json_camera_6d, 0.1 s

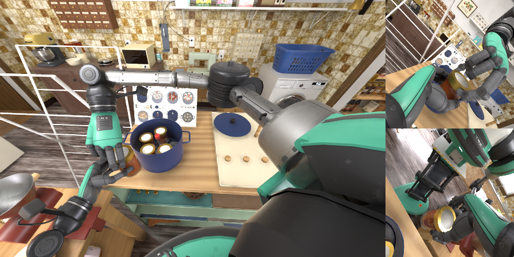R -224 83 392, -17 75 64, 37 65 -67, 65, tips 15 1 124, 24 82 125, 7 80 125, -10 40 66, -21 39 60. L -221 109 424, 77 -33 55, 63 53 -56, 57, tips 16 -12 124, 20 -84 125, 4 -84 125, -13 -83 122, -27 -78 109. Base. Head -32 42. Camera 594, 1 -73 -68
{"right": {"position": [-0.224, 0.083, 0.392], "rotation": [0.915, -0.119, 0.387, 0.366, 0.649, -0.667], "gripper": 0.065, "thumb": [0.015, 0.001, 0.124], "index": [0.024, 0.082, 0.125], "middle": [0.007, 0.080, 0.125], "ring": [-0.010, 0.040, 0.066], "little": [-0.021, 0.039, 0.060]}, "left": {"position": [-0.221, 0.109, 0.424], "rotation": [0.109, -0.778, -0.619, 0.631, 0.535, -0.561], "gripper": 0.057, "thumb": [0.016, -0.012, 0.124], "index": [0.020, -0.084, 0.125], "middle": [0.004, -0.084, 0.125], "ring": [-0.013, -0.083, 0.122], "little": [-0.027, -0.078, 0.109]}, "base": [0.000, 0.000, 0.000], "head": [-0.550, 0.739]}

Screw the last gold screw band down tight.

{"right": {"position": [-0.224, 0.083, 0.392], "rotation": [0.923, -0.105, 0.371, 0.345, 0.655, -0.673], "gripper": 0.047, "thumb": [0.017, 0.034, 0.122], "index": [0.023, 0.067, 0.124], "middle": [0.006, 0.066, 0.122], "ring": [-0.010, 0.040, 0.064], "little": [-0.021, 0.039, 0.057]}, "left": {"position": [-0.221, 0.109, 0.422], "rotation": [0.109, -0.777, -0.620, 0.631, 0.536, -0.560], "gripper": 0.042, "thumb": [0.019, -0.056, 0.110], "index": [0.020, -0.057, 0.121], "middle": [0.004, -0.070, 0.122], "ring": [-0.012, -0.077, 0.121], "little": [-0.027, -0.078, 0.109]}, "base": [0.000, 0.000, 0.000], "head": [-0.550, 0.738]}
